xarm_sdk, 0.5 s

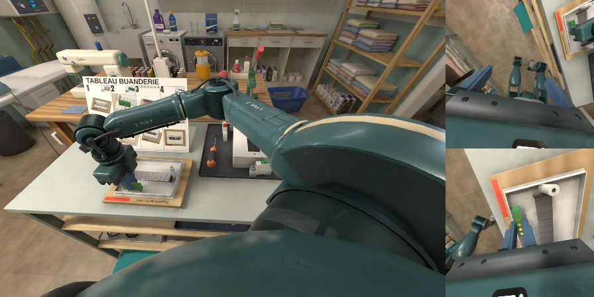R 492 -51 68, 0 1 -100, 65 -76 -1, 13. L 341 161 326, 0 0 -100, 0 -100 0, 110. Base. Head -45 44. Camera 87 -58 496, 51 -51 -70, -71 -71 0
right.set_servo_cartesian([491.6, -51.0, 68.1, -179.6, -0.6, 40.8])
right.set_gripper_position(100)
left.set_servo_cartesian([341.5, 160.9, 326.3, 180.0, 0.0, 0.0])
left.set_gripper_position(850)
base.move(0.0, 0.0, 0.0)
head.move(-45.1, 44.3)

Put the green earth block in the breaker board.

right.set_servo_cartesian([491.7, -50.7, 61.3, -179.6, -0.6, 41.3])
right.set_gripper_position(0)
left.set_servo_cartesian([341.4, 160.8, 326.3, 180.0, 0.0, 0.0])
